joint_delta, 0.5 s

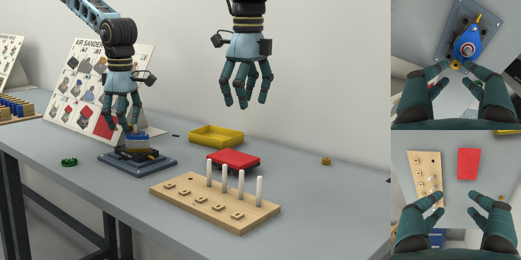R joints 86 62 -109 111 -100 70 -131, 424 -262 1069, 0 0 -100, 100 5 0, 44, tips 18 -30 131, 19 30 131, -19 31 131, -19 -31 131. L joints 72 24 -114 106 -117 67 -62, 333 50 973, 0 1 -100, -90 -44 -1, 25, tips 19 21 131, 19 -21 131, -19 -21 131, -19 21 131. Torso joints 931. Base. Camera -238 -785 1258, 67 68 -29, 71 -70 -1

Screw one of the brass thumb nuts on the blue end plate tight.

Rt501499500i500501500m500500500r500500500 L500500500500500500499488t500492500i500505500m500509500r500492500 B500500500
